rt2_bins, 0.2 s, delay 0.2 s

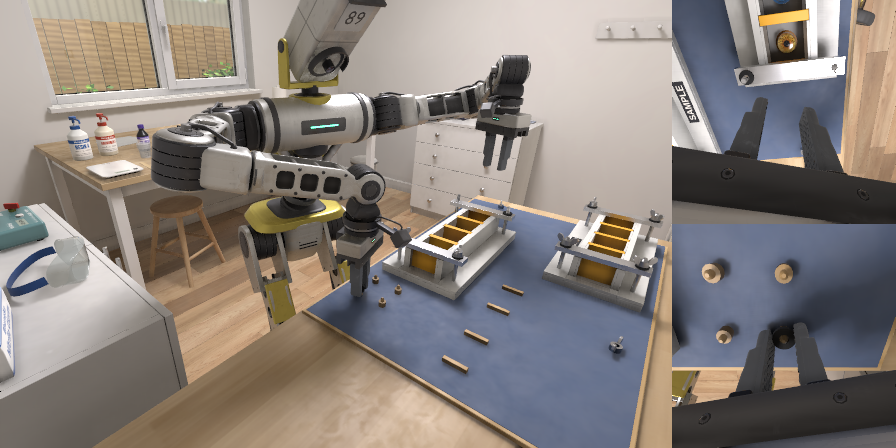R 396 -78 29, 1 0 -100, 53 -85 0, 20. L 330 350 200, 0 0 -100, -100 2 0, 32. Base. Camera 904 -432 452, -78 46 -42, 50 86 1

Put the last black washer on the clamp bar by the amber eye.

0 127 127 136 128 128 127 255 128 128 128 128 128 128 180 128 128 128
